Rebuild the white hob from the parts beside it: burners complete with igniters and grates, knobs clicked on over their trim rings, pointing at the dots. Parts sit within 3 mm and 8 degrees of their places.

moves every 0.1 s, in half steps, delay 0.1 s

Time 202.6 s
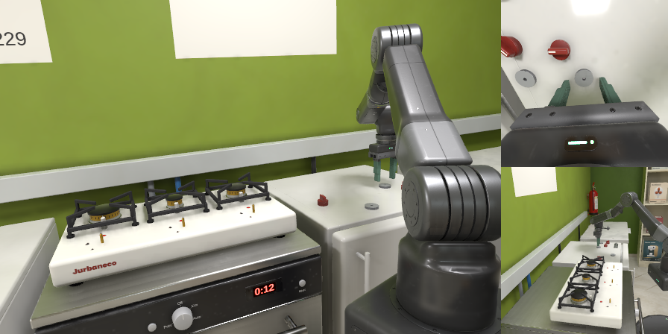C513 R613583531500600500407500464057e586479454

hold
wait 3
R497498497
R495498497
hold
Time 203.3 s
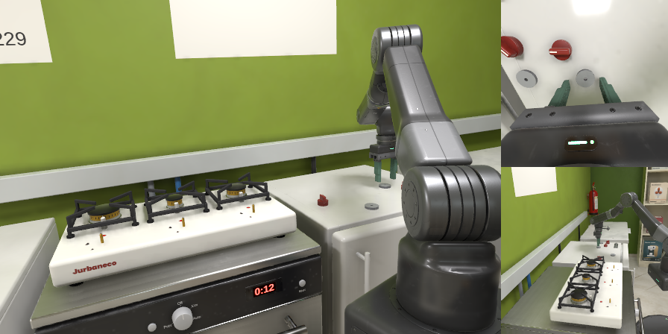C513 R613583530500600500407500464057e586479454

hold
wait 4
R499510496
R499524496
R499528498
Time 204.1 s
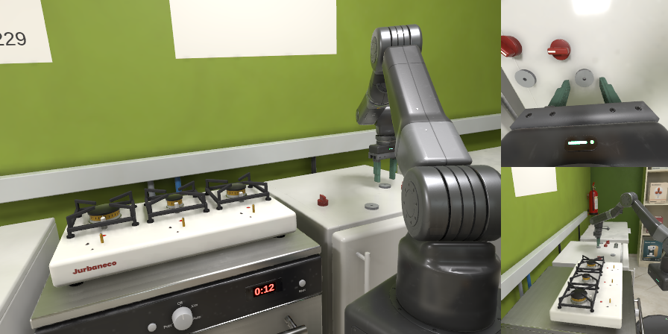C513 R613585530500600500407500464057e586480455

R501522498
R501510498
hold
hold
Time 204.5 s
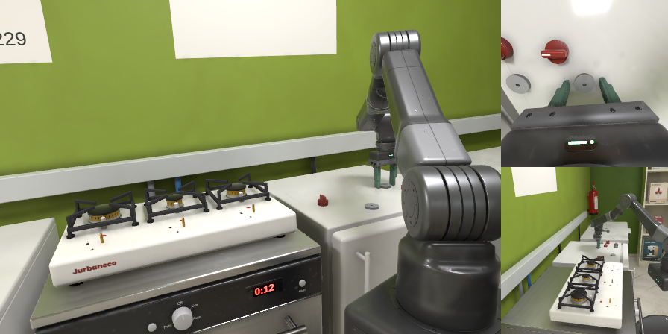C513 R613589530500600500407500464057e586481456

R499498498500500500460
R499498496500500500460
R499498496500500500460
hold
R499498498500500500460
R499498498
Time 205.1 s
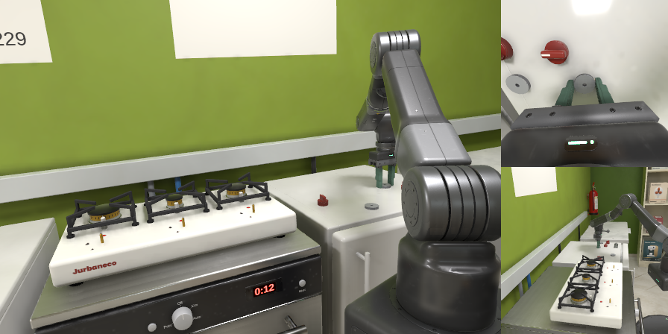C513 R613589530500600500407500464040e586481456

hold
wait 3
R488476489
R472454477
R442444455
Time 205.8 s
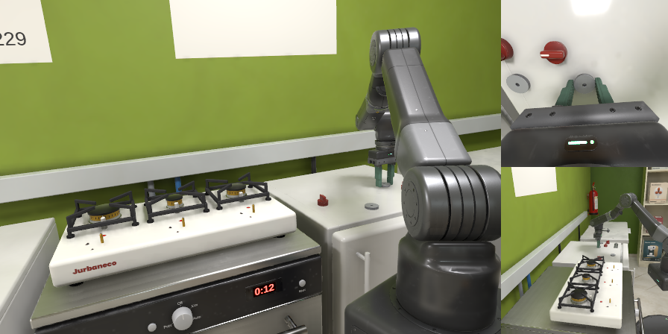C513 R610585528500600500407500464040e584477453

R417450433
R401456421
R397464416
R395470417
